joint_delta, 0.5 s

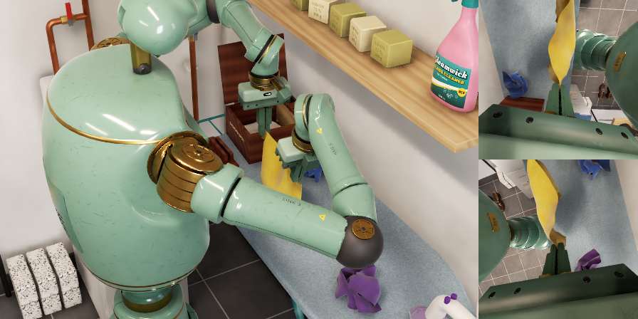R joints 73 46 -61 133 -126 111 -41, 337 -116 1113, 2 32 -95, 100 -4 1, 2. L joints 105 23 -88 120 136 -109 34, 336 47 1140, 0 -1 -100, -99 14 0, 2. Torso joints 404. Base. Camera -268 -1173 2016, 33 75 -58, 91 -41 -1

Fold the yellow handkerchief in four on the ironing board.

R582466456482502578470498 L500506489514489514578498 T499
